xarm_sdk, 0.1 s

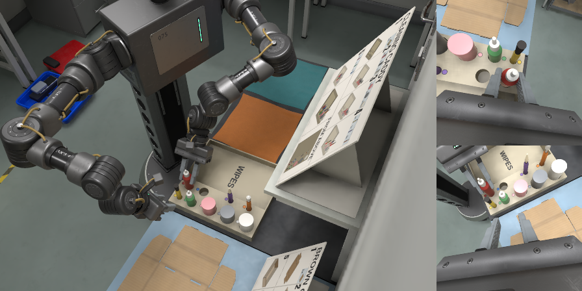R 501 -361 175, -7 56 -83, 99 13 0, 36. L 419 -236 79, 25 -59 -77, -92 -38 0, 29. Base. Camera 1125 -572 1253, -50 34 -80, 64 77 -8
right.set_servo_cartesian([500.9, -360.5, 175.2, 179.8, -34.2, 97.7])
right.set_gripper_position(276)
left.set_servo_cartesian([419.2, -235.5, 79.4, -179.8, -39.9, -67.7])
left.set_gripper_position(222)
base.move(0.0, 0.0, 0.0)

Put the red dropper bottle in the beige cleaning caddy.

right.set_servo_cartesian([500.9, -360.3, 175.3, 179.8, -34.2, 97.7])
left.set_servo_cartesian([419.4, -235.8, 72.1, -179.8, -39.9, -67.7])
left.set_gripper_position(199)
